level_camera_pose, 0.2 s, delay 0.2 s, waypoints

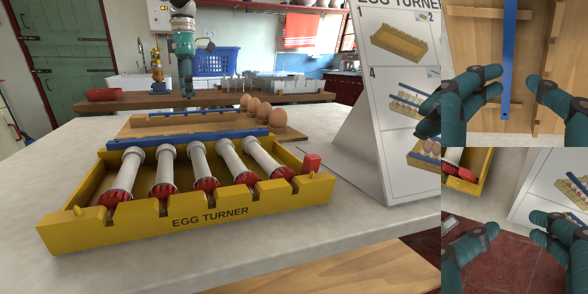R 214 46 173, -9 92 39, 81 -16 57, 32, tips 0 -25 145, 12 24 147, -12 24 146. L -95 80 549, 0 100 -1, 24 -1 -97, 24, tips 0 21 145, 12 -20 146, -12 -20 147. Base. Head 22 25. Camera 169, 0 42 91, 100 0 0
R554512293491592539581484557032t500500500i500500500m500500500 L476520387500600499524499403024t500500500i500500500m500500500 B500500500 E500500

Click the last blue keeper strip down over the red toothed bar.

R553512293492592539581484557032i500500499 L476521389500600500524500403023m500501499 E499500
